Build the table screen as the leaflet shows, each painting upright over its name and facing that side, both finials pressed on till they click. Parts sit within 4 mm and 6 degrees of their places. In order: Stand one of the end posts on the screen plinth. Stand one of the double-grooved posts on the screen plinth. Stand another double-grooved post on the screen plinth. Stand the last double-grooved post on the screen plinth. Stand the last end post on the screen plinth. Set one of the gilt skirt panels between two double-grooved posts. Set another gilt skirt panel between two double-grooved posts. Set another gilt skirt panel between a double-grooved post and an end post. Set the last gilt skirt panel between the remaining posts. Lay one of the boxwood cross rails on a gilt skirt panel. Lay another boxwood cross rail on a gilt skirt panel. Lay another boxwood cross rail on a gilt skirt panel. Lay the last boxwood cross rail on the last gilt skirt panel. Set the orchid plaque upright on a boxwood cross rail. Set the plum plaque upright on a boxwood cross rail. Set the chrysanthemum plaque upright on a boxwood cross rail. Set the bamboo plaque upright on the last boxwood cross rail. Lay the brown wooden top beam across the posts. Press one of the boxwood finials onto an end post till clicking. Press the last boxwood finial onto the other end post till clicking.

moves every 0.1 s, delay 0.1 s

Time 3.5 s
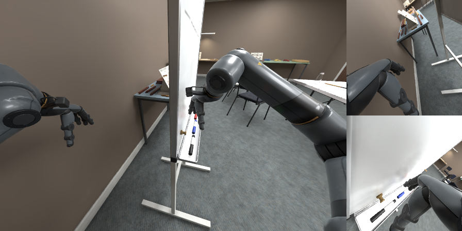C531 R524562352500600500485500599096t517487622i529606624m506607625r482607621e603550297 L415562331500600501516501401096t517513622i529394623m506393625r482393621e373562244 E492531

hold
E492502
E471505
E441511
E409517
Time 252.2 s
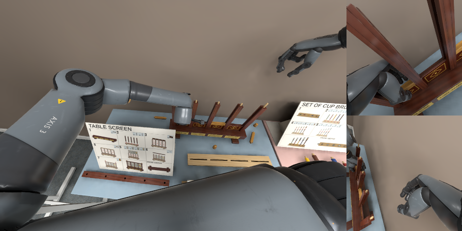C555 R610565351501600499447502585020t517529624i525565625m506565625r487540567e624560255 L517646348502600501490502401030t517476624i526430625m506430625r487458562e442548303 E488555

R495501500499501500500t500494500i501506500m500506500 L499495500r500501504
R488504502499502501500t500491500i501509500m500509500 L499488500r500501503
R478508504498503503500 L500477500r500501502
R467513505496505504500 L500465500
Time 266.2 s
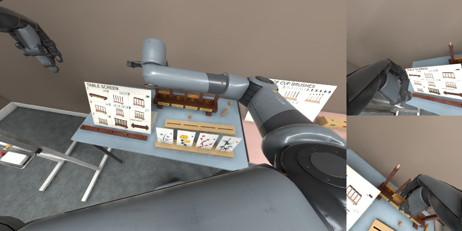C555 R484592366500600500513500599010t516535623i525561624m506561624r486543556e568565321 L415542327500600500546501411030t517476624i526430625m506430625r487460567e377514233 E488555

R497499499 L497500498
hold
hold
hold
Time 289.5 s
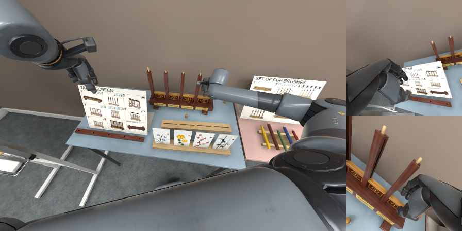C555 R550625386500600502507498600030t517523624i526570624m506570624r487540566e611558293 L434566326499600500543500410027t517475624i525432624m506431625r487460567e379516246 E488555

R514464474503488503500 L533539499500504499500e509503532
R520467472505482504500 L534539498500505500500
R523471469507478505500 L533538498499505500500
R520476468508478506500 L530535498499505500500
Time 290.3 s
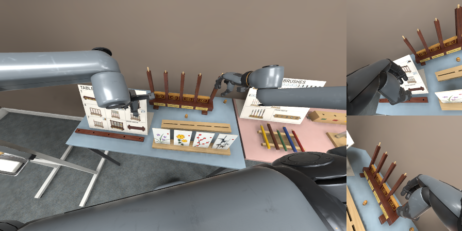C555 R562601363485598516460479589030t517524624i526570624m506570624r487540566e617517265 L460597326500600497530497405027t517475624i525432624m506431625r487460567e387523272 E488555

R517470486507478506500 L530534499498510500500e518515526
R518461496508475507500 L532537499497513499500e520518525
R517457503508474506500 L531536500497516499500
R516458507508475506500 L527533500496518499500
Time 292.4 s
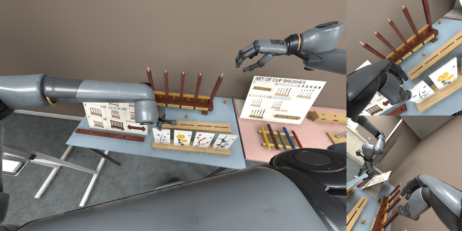C555 R573573365460590517411458519020t517530622i525567624m506567624r487540566e619524271 L483624326499599488493488401027t517475624i525432624m506431625r487460567e401538289 E488555

R489544510513486482500t500500501i500498501
R488548510514484480500t500502500i500497500m500496500
R488549510515483480500t500503500i500496500m500495500
R488550511515484480500t500504500i500495500
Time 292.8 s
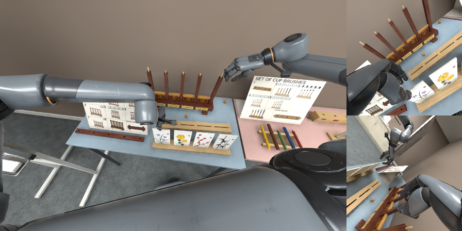C555 R569594370481594529402484489016t517531623i525564624m506562624r487540567e618534279 L483624326499599488493488401027t517475624i525432624m506431625r487460567e401538289 E488555

R488551510515484480500m500496500
R488550510515484480500t500504500i500496500m500495500
R488550510515484479500t500504500i500495500m500495500
R488551509515484479500t500504500i500495500m500495500
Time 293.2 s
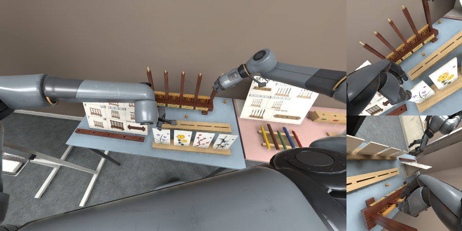C555 R564617375500588548408519465006t517535623i525559625m506557625r487540567e615543288 L483624326499599488493488401027t517475624i525432624m506431625r487460567e401538289 E488555

R488551509514484480500t500504500i500495500m500495500
R489551510514484480500t500504500i500495500m500496500
R490548509514485481500t500504500i500496500
R491543508513486484500i500498500e487513516
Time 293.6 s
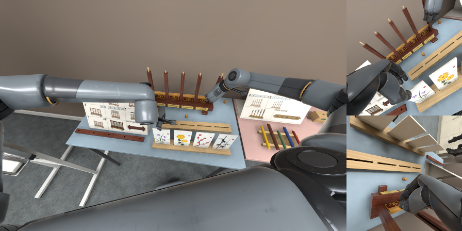C555 R560639380510573567430553452000t517540624i524553625m506552625r487540567e610552296 L483624326499599488493488401027t517475624i525432624m506431625r487460567e401538289 E488555

R494532506509490488500t501510497i500494498m500494498r500500498
R496521503506494492500t502521491i499488495m500489495r500500497
R498511501503497496500t503526487i499485493m500488492r500500497
Rt502518493i499489496m500493496r500500497
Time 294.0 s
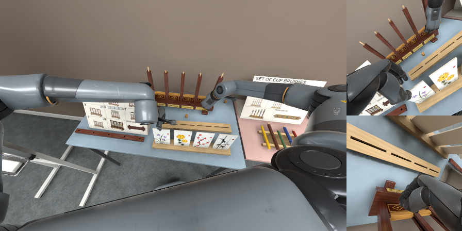C555 R558649383511564576443567451000t517544622i524552625m506548623r487540564e606556300 L483624326499599488493488401027t517475624i525432624m506431625r487460567e401538289 E488555

Rt501508497i500494498m500498499r500500497
Rt500499500i500498500m500502501r500500497
Ri500499499r500500497
Ri500498499m500501500r500501498
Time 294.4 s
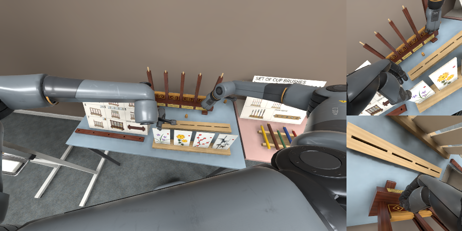C555 R558649383511565576443566451000t517541623i524552625m506550624r487541561e606555300 L483624326499599488493488401027t517475624i525432624m506431625r487460567e401538289 E488555

hold
Rr500501500
Rr500500501
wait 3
R500500499
R501500499
hold
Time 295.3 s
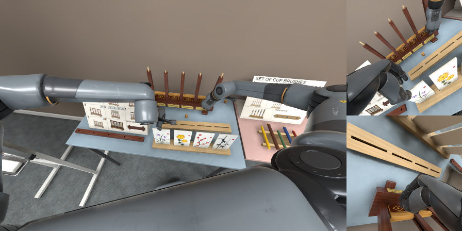C555 R558649382511565575443566451000t517541623i524553625m506550624r487541561e606555300 L483624326499599488493488401027t517475624i525432624m506431625r487460567e401538289 E488555

R500500500
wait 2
R501501504
R501502508t500502499
R502503512
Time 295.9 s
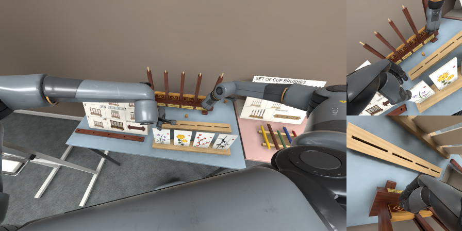C555 R558649384511565575443566451000t517541623i524553625m506550624r487541561e605557301 L483624326499599488493488401027t517475624i525432624m506431625r487460567e401538289 E488555

R503503514501500499500
R502502512m500499500
R502501509
R501500506
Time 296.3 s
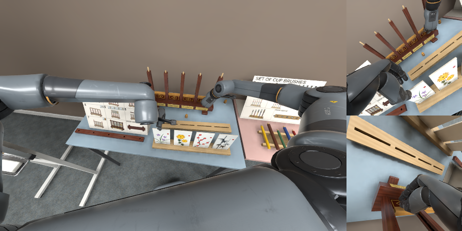C555 R559650389511564576444567452000t517541623i524553625m506550624r487541561e603559303 L483624326499599488493488401027t517475624i525432624m506431625r487460567e401538289 E488555

R501500504
R501500503
R500500502
Rt500505499i500496499m500497499r500500501
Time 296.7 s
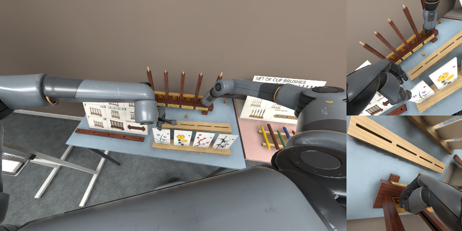C555 R560651391511564576444567452000t517541623i524553625m506549624r487541561e602560303 L483624326499599488493488401027t517475624i525432624m506431625r487460567e401538289 E488555

hold
R500500499
R499499497i500496498
R499499493t501506498i500495498m500499499
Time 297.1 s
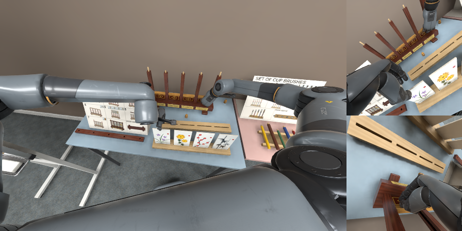C555 R560650391511564576444567452000t517542623i524552625m506548624r487541561e602559303 L483624326499599488493488401027t517475624i525432624m506431625r487460567e401538289 E488555

R499498491t501507498
R499497488t501508497i500494498m500498498
R498495485t501509497m500497498
R499495487t501510496i499493497
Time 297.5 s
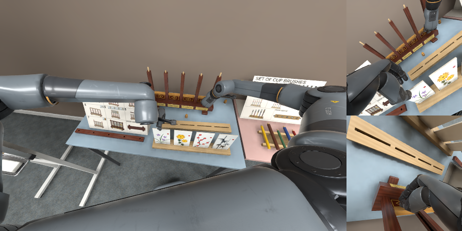C555 R559650387511564576444567452000t517542623i524552625m506549624r487541561e604558302 L483624326499599488493488401027t517475624i525432624m506431625r487460567e401538289 E488555

R499496491t501511496m500496498
R499498495t502512496i499492497
Rt501504499i500496499m500499500r500500497
Rt500500499i500498499m500501500
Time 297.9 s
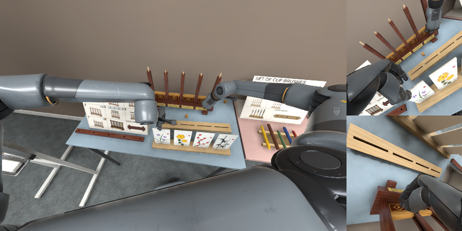C555 R558648383511564576444567452000t517543623i524552625m506549624r487541561e606555300 L483624326499599488493488401027t517475624i525432624m506431625r487460567e401538289 E488555

Ri500498499r500500499
Rt500501499
Rr500500502
hold
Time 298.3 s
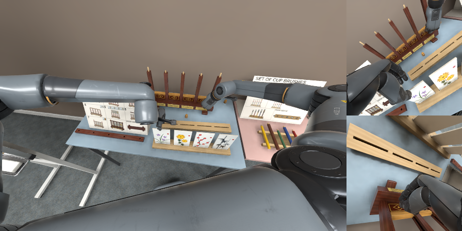C555 R558648383511564576444567452000t517541622i524552625m506550624r487541560e606555300 L483624326499599488493488401027t517475624i525432624m506431625r487460567e401538289 E488555

hold
hold
hold
R501495499499501502500 L500504499
R502490498497503504500t500498500i500502500m500504501r500500501 L500509499
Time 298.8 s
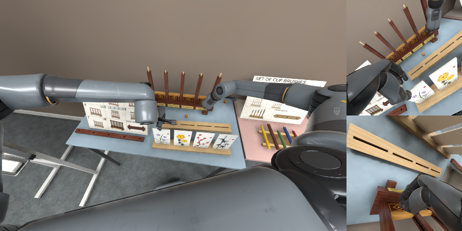C555 R558648383511564576443567452000t517541622i524552625m506550624r487541561e607555299 L483624326499599488493488401027t517475624i525432624m506431625r487460567e401538289 E488555

R503485497496505505500t500489501i501511501m500513502r500499504 L500515499
R504481496495506507500t500483501i502517501m500515501r500499505 L500519498501501500500t500497500i500502500m500503500
R505476495493507509500t500484501m500516500r500499505 L500519498t500494500i500504500m500505500
R506473494492508510500i501509499 L500516498m500505500
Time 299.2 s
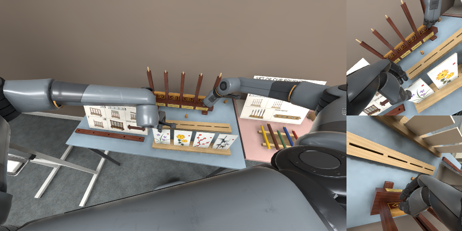C555 R560641381511570570434558452018t517529623i525565626m506563625r487540565e610551296 L483631325499599489492489401025t517474624i525433624m506433625r487460567e402542290 E488555

R506470494492509512500t500496500r500500501 L500511498t500495500i500504500m500505500
R506468493491510513500t500499500i500501499 L500507499t500496500i500504500m500505500
R507467493490511513500 L500503499t500496500i500504500m500505500
R507468494491510512500 Lt500496500i500505500m500505500
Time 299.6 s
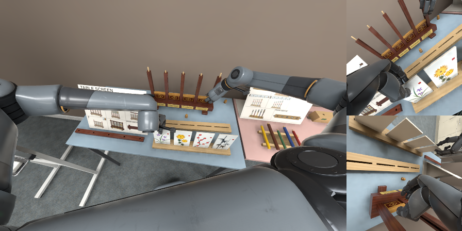C555 R562627378507581559418538457031t517523624i526570624m506570624r487540567e614546291 L483636325499599489492489401013t517467624i525438625m506439625r487460567e403545290 E488555

R507468494491510512500 L499500500t500495500i500505500m500505500
R507468493490510513500 Lt500495500i500505500m500505500
R507468493490510513500 L500500500t500495500i500505500m500505500
R507469494491510513500 Lt500500499i500505500m500500499
